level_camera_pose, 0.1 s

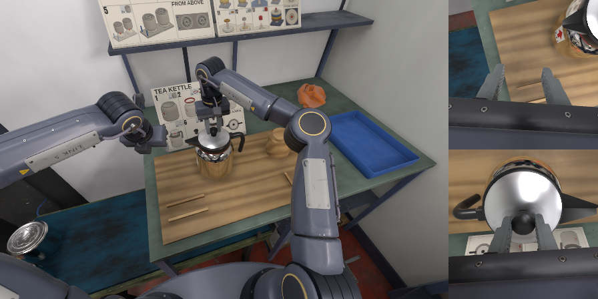R -40 486 542, 0 100 0, -95 0 -31, 30. L -214 450 414, 0 91 41, 100 0 1, 51. Base. Head -10 48. Camera 720, 0 74 67, 100 0 0
R490622385500600500405500469030 L447612353500591541600500501051 B500500500 E500500

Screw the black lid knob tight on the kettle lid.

R490622385500600500401500516022 L447612353500591541600500500051
